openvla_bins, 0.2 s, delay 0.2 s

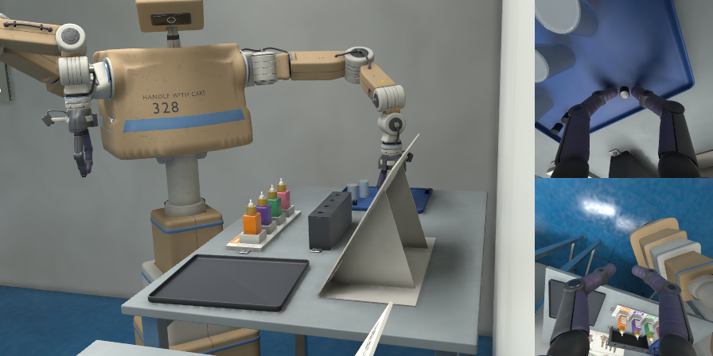R -441 -22 1535, 5 98 22, -4 -21 98, 23, tips 0 -20 146, 0 20 146. L 368 71 1864, 5 97 22, 65 13 -75, 19, tips 0 19 146, 0 -17 146. Base. Camera 1357, -5 -98 -21

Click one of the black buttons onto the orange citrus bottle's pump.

128 128 128 128 128 128 46 128 128 128 128 128 128 127 128 127 128 128 128 52 128 128 128 128 128 128 128 128 128
